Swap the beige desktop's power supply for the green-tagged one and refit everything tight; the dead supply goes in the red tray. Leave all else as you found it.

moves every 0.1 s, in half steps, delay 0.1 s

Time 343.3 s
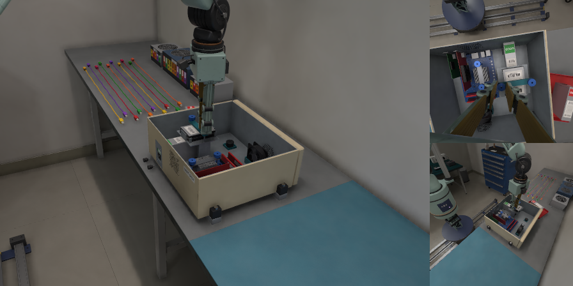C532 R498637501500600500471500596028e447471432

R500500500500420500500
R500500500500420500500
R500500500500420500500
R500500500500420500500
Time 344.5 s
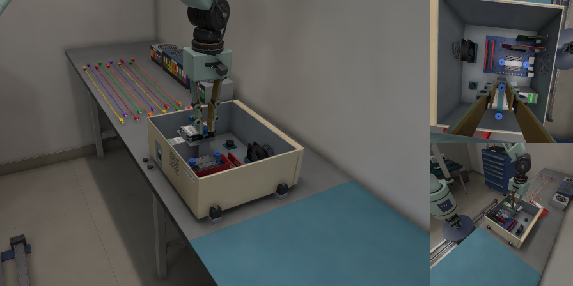C532 R498637501500600500415500448028e447471432

R500500500500420500500
R500500500500420500500
R500500500500420500500
R500500500500422500500
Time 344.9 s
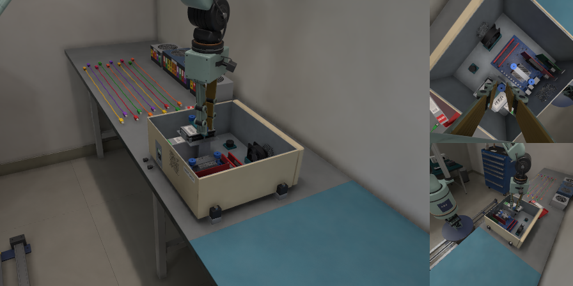C532 R498637501500600500459500409028e447471432

R500500500500420500500
R500500500500420500500
R500500500500420500500
R500500500498420499500
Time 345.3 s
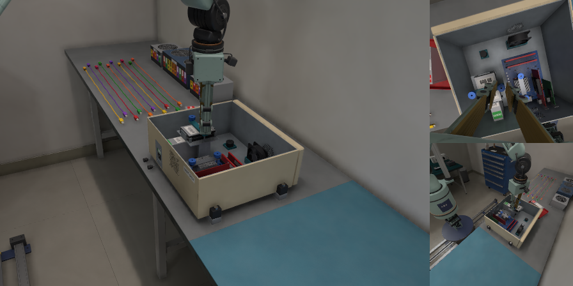C532 R498637501500600500518500402028e447471432

R500500500498420499489
R500500500500462500500
R500500500500528500500
R501500498500570500500
